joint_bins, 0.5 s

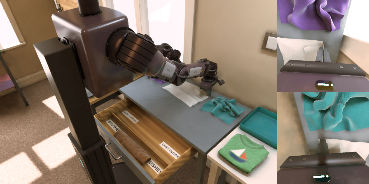R joints 46 -10 -4 26 13 -63 -92, 661 -116 816, 14 0 -99, -99 0 -14, 0. L joints 44 6 -36 40 -39 -55 -26, 646 116 824, 24 0 -97, 97 0 24, 3. Torso joints 847. Base. Camera -241 -682 1613, 45 67 -59, 79 -61 -10

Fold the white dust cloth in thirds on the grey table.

112 128 121 153 137 102 123 0 128 128 128 127 128 128 128 9 128 128 128 128
